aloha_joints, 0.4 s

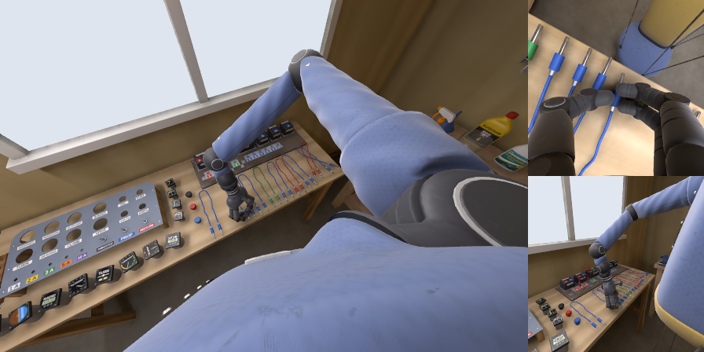R joints 83 19 -123 113 -67 -2 62, 457 -79 8, -30 -13 -94, -49 87 3, 3, tips 0 -14 159, 15 9 158, -15 13 160. Torso joints 903. Base. Head -24 57. Camera 122 -33 856, 50 -22 -84, -40 -92 0
[1.441, 0.339, -2.155, 1.972, -1.161, -0.039, 1.079, 0.02, 0.000, -0.014, 0.159, 0.015, 0.009, 0.158, -0.015, 0.013, 0.160, 0.903, 0.000, 0.000, 0.000, -0.411, 0.988]

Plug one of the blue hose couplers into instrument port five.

[1.438, 0.338, -2.156, 1.969, -1.160, -0.041, 1.079, 0.00, 0.000, -0.007, 0.154, 0.015, 0.005, 0.157, -0.015, 0.005, 0.156, 0.903, 0.000, 0.000, 0.000, -0.409, 0.987]
